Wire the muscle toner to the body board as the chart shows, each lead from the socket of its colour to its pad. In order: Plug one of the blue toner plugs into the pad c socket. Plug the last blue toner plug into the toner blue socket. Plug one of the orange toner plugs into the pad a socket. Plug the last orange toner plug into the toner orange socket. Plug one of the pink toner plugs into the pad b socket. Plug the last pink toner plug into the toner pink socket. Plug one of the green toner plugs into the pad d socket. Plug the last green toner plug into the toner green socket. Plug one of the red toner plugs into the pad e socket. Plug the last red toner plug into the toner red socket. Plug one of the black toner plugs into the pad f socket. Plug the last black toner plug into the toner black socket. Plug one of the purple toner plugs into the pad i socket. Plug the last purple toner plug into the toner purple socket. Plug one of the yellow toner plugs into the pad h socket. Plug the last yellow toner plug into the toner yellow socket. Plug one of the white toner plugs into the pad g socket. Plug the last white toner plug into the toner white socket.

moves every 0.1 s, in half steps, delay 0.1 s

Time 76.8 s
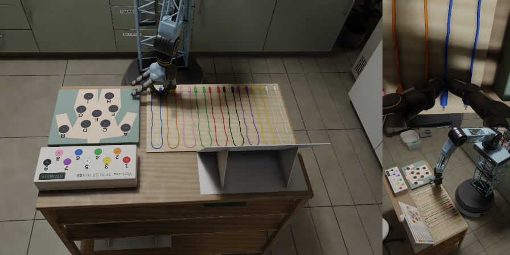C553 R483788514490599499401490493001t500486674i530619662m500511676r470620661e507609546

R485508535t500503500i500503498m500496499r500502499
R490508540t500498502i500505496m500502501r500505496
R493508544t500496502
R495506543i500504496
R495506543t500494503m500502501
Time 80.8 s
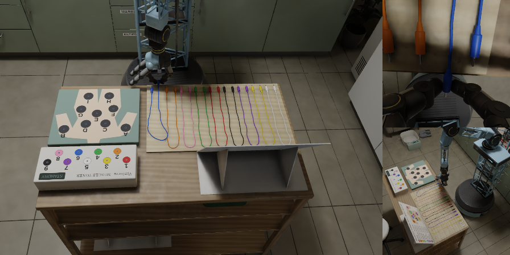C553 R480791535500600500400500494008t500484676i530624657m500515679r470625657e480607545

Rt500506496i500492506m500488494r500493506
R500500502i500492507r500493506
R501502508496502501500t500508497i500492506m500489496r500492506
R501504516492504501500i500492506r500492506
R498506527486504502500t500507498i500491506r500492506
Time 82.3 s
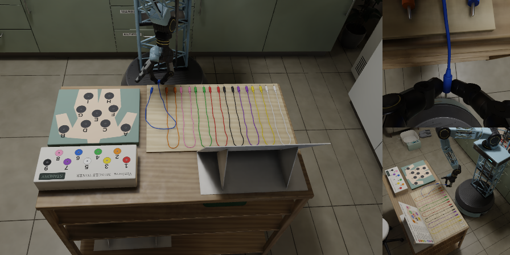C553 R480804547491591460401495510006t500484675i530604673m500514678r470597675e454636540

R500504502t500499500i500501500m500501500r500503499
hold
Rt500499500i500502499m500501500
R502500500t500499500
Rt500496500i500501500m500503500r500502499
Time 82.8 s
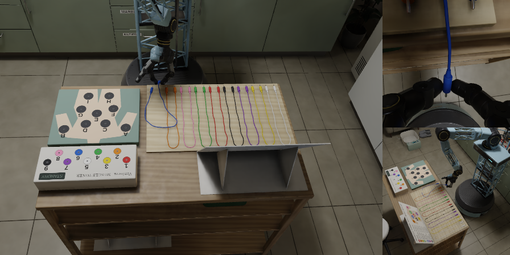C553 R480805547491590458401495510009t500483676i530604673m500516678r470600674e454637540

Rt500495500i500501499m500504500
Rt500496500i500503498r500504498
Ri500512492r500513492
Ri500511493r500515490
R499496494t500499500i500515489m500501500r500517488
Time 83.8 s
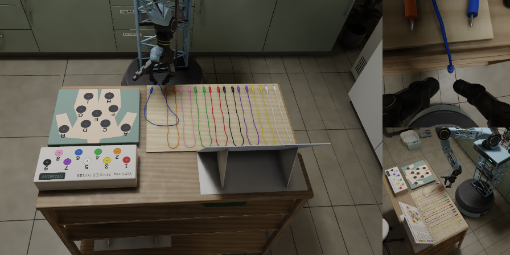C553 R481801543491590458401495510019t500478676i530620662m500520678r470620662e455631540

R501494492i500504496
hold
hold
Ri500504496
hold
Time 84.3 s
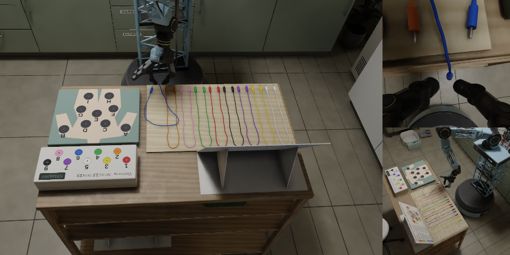C553 R481800541491590458401495510019t500478676i530621660m500520678r470625657e456630541

hold
hold
R498502498494498501500
R495506497488498502500
R493512493482496503500
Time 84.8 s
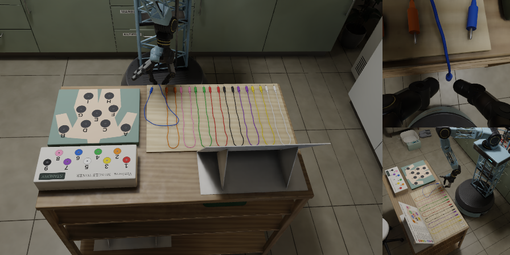C553 R480800541491589456401494509019t500478676i530622660m500520678r470625657e455633540

R492516489476494504500
R492518489478494502500
R494516489484496501500
R496512490
R499508496
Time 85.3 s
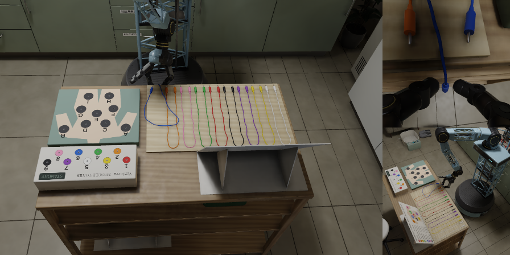C553 R478804538491581442400493506019t500478676i530622660m500520678r470625657e453645539

R500504498
hold
R498500500
Rt500501500i500503497m500498500
Rt500505500m500495500
Rm500495500
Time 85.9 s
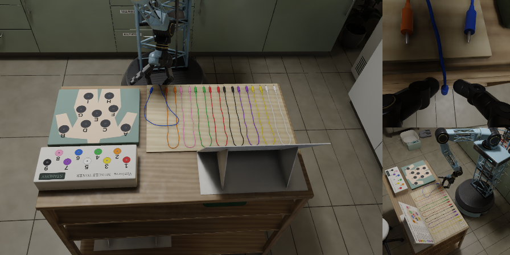C553 R478805537491580441400493506018t500478676i530622660m500520678r470625657e452645539

Rm500495500
Rt500505500m500495500
Rt500505500m500495500
Rm500495500
Rt500505500m500494500
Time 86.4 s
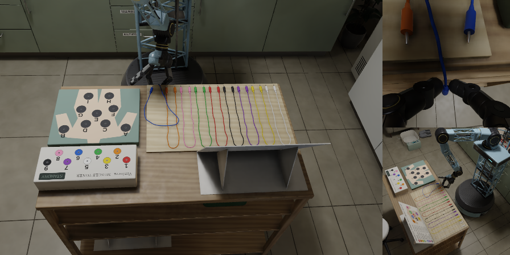C553 R478805537491580441400493506005t500485676i530621660m500513678r470625657e452645539

Rt500502499i500503497m500495498r500499501
Rt500503498i500499501m500493496r500495504
Rt500506498i500496503m500490496r500493506
Ri500495504r500493506
Ri500494504r500492506
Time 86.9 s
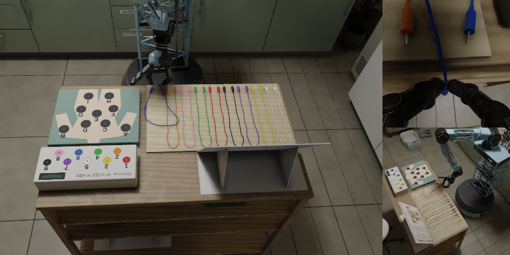C553 R478805537491580441400493506002t500485676i530619662m500511678r470621660e452645539

Ri500493505r500492506
Rt500507498i500492505m500490496r500492506
Ri500492505r500492505
R500498500i500493505
R500492500i500493504
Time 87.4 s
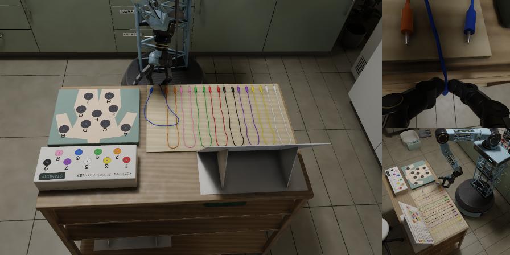C553 R478805537491580441400493506001t500486676i530607670m500511679r470608670e452645539

R500484500r500495502
R500472502i500499501r500495503
R500462502t500507497i500497501m500488495r500494503
R501450504t500508497m500487495r500493503
R501438504t500507497i500499500m500489495r500495502
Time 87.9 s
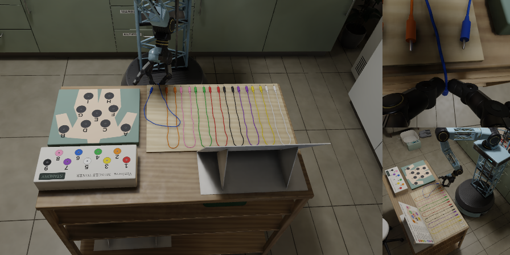C553 R478798538491580441400493507001t500486676i530602674m500511679r470601674e452636540

R498426500i500497501
R493420493i500495502r500499501
R488418486t500508497m500487495r500498501
R484418478m500486494
R479418469t500509496e501394546
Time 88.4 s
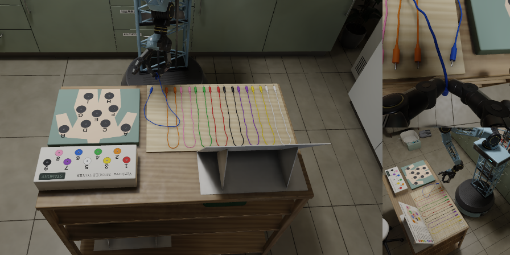C553 R476777536491580441400493506001t500486676i530596675m500511679r470596676e451611548

R473420462i500499501
R468424453
R462432443498498500500
R457444436496498501500
R456454430496498499500
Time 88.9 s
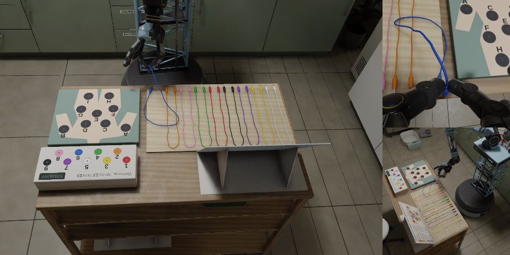C553 R469758525491580441400493506001t500487676i530595676m500511679r470595676e450590560

R452466427495496497500
R449476423493496497500
R446486420492496499500
R444494418491494497500
R442500416491494497500
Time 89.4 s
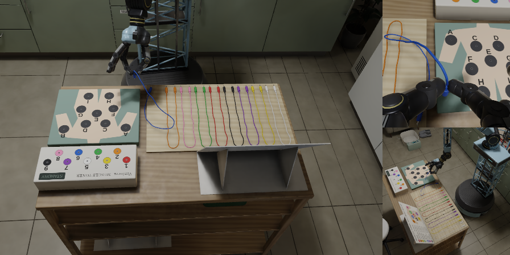C553 R454749502494577436400495503001t500487676i530595676m500511679r470595676e439585568

R440502417489494498500
R444504418489494498500
R447506422489496498500
R452514429491496497500
R457524436493496497500
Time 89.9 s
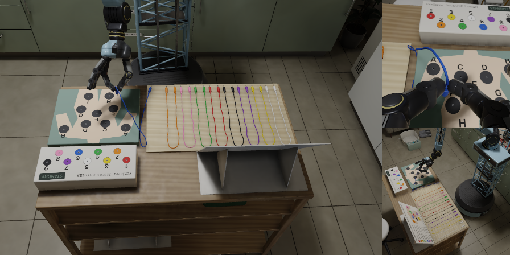C553 R440750482499572430400497498001t500487676i530595676m500511679r470595676e427592569

R465532445493498497500
R470538454494498499500
R478542465e479554483
R486542476e487546484
R491538483e491540485
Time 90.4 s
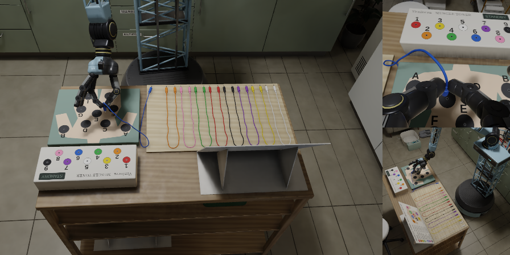C553 R429760467502568427400498496001t500487676i530595676m500511679r470595676e416610566

R492532489e494534489
R497522492e495524493
R499514496e499514494
R500506498e501506496
Re502502498
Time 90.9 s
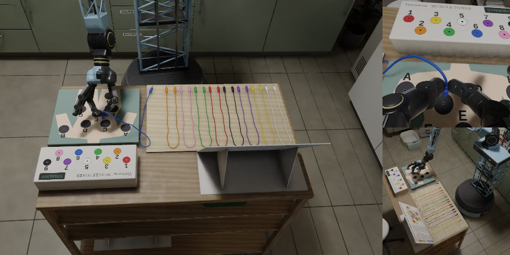C553 R428766464501568427400498496001t500487676i530595676m500511679r470595676e415615564

hold
hold
hold
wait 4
R501506504
R501512508498500500500
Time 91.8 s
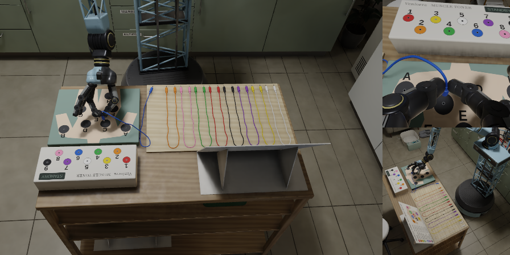C553 R428767464501568427400498496001t500487676i530595676m500511679r470595676e415616564

R500520510
R498524512498500500500
R500522510498500500500
R501520506
R500518502
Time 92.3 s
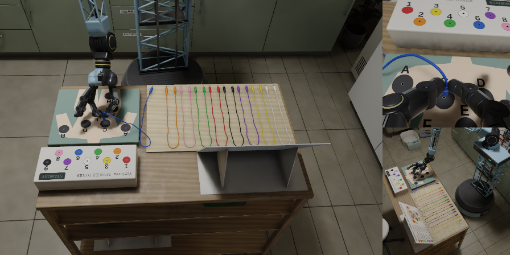C553 R428772467501567426400497496001t500487676i530595676m500511679r470595676e413620563

R500514502
R500510502
R500508500
hold
hold
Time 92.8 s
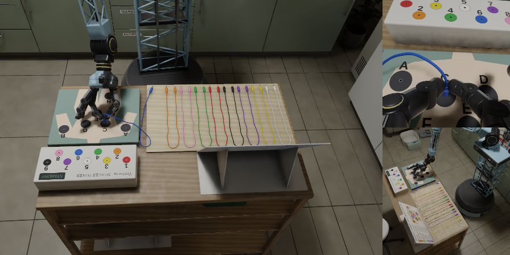C553 R428775467501567426400497496001t500487676i530595676m500511679r470595676e413623563

hold
hold
hold
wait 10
R500502502
R501504504
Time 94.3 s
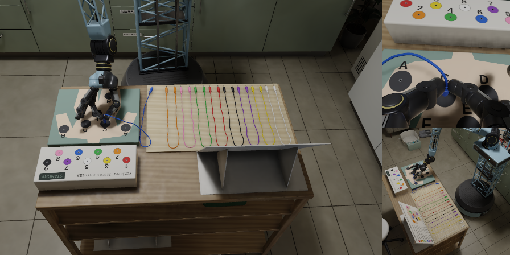C553 R428775467501567426400497496001t500487676i530595676m500511679r470595676e413623563

R500508502
R500512502500500498500
R500516502
R498518500
R500522500500500500500
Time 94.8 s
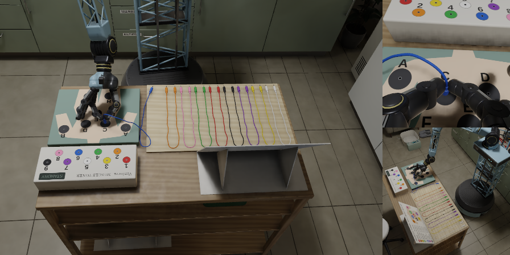C553 R428777468502566425400498496001t500487676i530595676m500511679r470595676e411625563

R502524500
R500520500
R498522502
hold
hold
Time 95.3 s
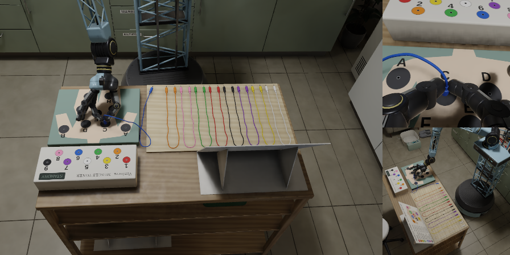C553 R428779468501566425400498496001t500487675i530595676m500511678r470595676e411627562

R500510502
R500500502t500508497
R500500502t500504498i500508496m500491496r500508496
Rt500496500i500517491m500502499r500520489
Rt500491500i500528482m500508499r500522487
Rt500491500m500510500r500520487
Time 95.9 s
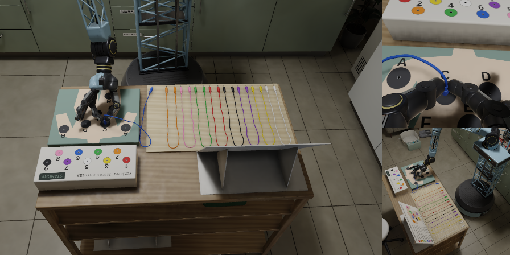C553 R428778468502567425400498496004t500485676i530606671m500512678r470607670e411626563

Rt500492500i500512491m500509500r500514489
Rt500496500i500505495m500504500
Rt500499500m500501500
hold
hold
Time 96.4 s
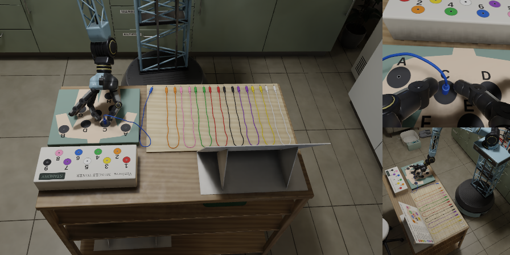C553 R428778468502567425400498496021t500477676i530623658m500521678r470625657e411626563

R501496504t500503500m500497500
R501490508t500504500m500496500
R501480516t500502499m500497499r500499501
R502472522t500505499i500497503m500493498r500495504e507466507
R506458525t500502500i500501500m500498500r500499500e510452511
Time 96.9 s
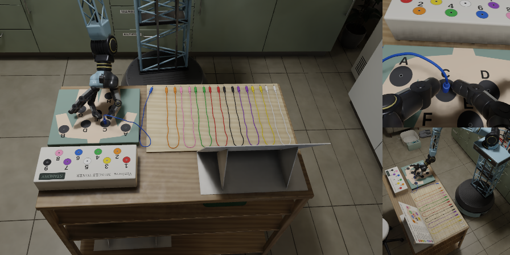C553 R428775471501567425400498496014t500480675i530624657m500518677r470625657e412621564

R511446529t500502500i500500501m500498500r500499500e507442519
R513436528502502500500t500499501i500501499m500502502r500503497e512432522
R517434528504502499500t500501500m500499500r500502499e522428521
R525440526508502501500t500500501i500501499m500501501
R529452528512504500500i500504496
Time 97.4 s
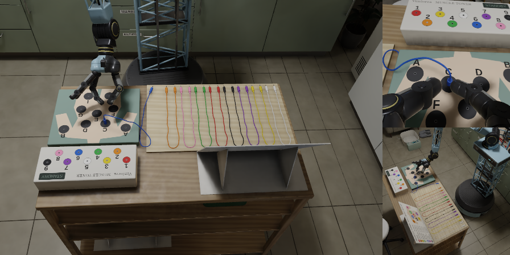C553 R432760478501568427400498497011t500482676i530621660m500516678r470625657e417603569

R535468527520506501500
R537484528526508500500
R541500530531512501500i500504496
R539510530533512501500
R539512528533512501500
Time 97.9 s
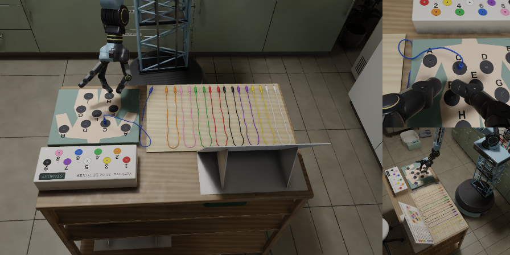C553 R441755487496582443400498505011t500482676i530622660m500516678r470624657e439589565

R535512527531512501500
R534512525531510501500
R534512523531508501500
R534512523529510501500
R534512525529510503500
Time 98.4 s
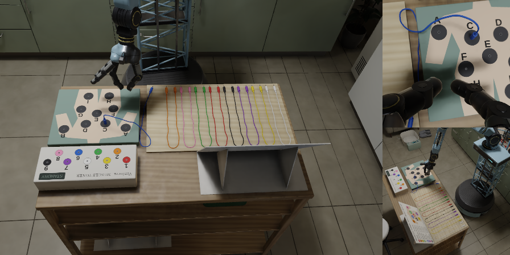C553 R449758494493593465401497513011t500482676i530622660m500517678r470624657e460586560

R537512526531510503500
R537516526531510501500
R537524528529510501500
R537534530525508502500e576538480
R539540530521506503500e556540481
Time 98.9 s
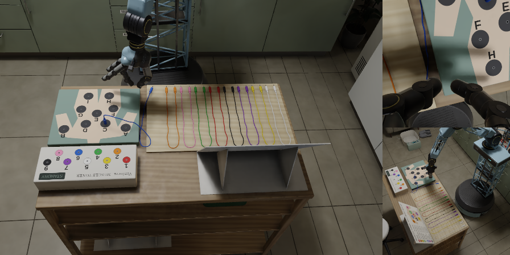C553 R460764503491599493403492522011t500482676i530622660m500517678r470624657e490592553

R535546531514504502500e541540481
R531550529
R529548528502500500500
R524542522
R517530516
